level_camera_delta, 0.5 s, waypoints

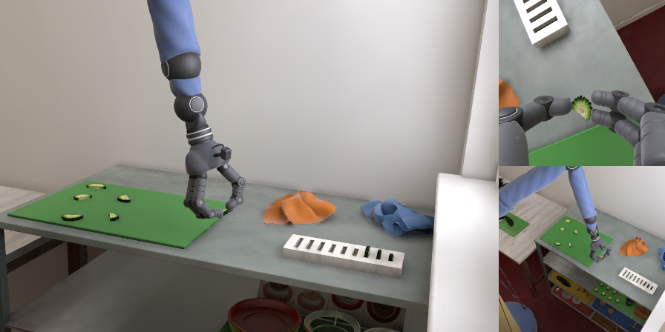R -41 446 1237, 32 94 -11, -73 17 -67, 25, tips 0 -25 158, 15 21 159, -15 24 160. Base. Camera 515, 1 26 97, 100 -5 0

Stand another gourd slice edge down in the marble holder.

R616489469462462461498t500501500i500499500m500496498 B500500500
